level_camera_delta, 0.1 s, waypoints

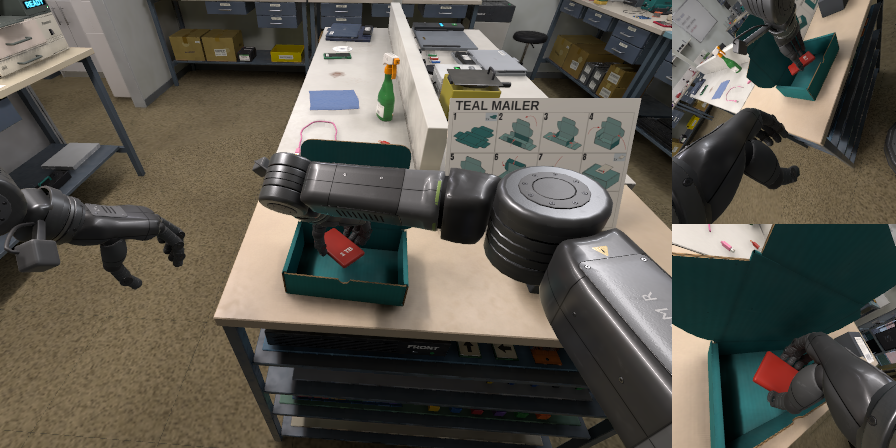R 2 463 447, 0 100 -1, 74 0 68, 51, tips 16 13 124, 21 79 125, 4 79 125, -12 79 122, -27 75 109. L -280 398 324, 0 100 0, -69 0 -72, 48, tips 15 -15 124, 21 -78 125, 4 -78 125, -12 -79 122, -27 -81 109. Base. Head 4 42. Camera 551, 0 68 73, 100 0 0

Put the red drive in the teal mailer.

R500500500500500500485t501523496i500488498m500493499r500497499l500500500 L499500500500500500499t500500500i500500500m500499500r500500500l500500500 B500499500 E497500
